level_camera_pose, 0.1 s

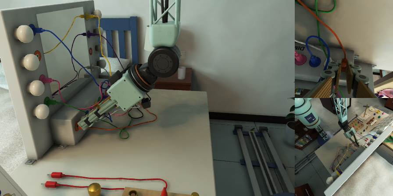R -208 397 709, -75 65 14, -19 0 -98, 12. Camera 479, -1 41 91, 100 2 0
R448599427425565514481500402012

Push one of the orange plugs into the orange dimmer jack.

R446599428425564514482500402000
